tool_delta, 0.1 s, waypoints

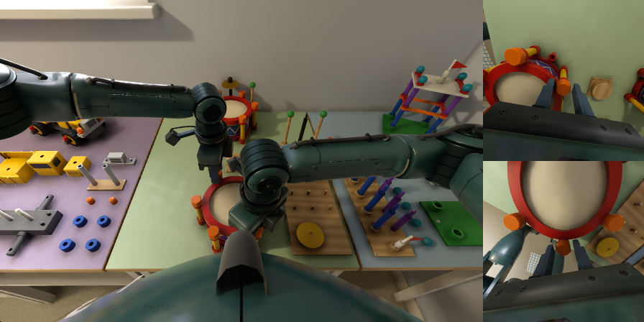R 32 438 197, 0 100 0, 70 0 71, 36. L -65 439 354, 0 100 0, 9 0 100, 35. Base. Head 0 48. Camera 547, 0 74 67, 100 0 0

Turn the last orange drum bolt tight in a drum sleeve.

R500500500500500448500 L499500500500500447500 B500500500
